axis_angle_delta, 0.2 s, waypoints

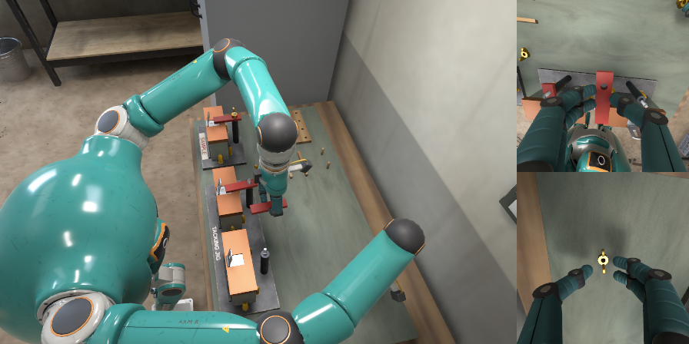R 642 -143 59, -5 0 -100, -97 -23 5, 28, tips 0 -23 145, 12 22 146, -12 23 146. L 432 17 194, -1 0 -100, 14 -99 0, 16, tips 0 17 145, 12 -16 146, -12 -16 146. Base. Camera 350 -397 854, 8 61 -79, 99 -11 1

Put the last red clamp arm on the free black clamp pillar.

right position: 0.0 0.0 0.0; gripper: 2.8; thumb: 0.0 0.0 0.0; index: 0.0 0.0 0.0; middle: 0.0 0.0 0.0
left position: -2.2 -5.3 0.2; rotation: 0.00 0.00 1.00 1.0; gripper: 0.1; thumb: 0.0 -1.9 -0.9; index: 0.0 1.6 -0.6; middle: 0.0 1.6 -0.6
base: 0.0 0.0 0.0
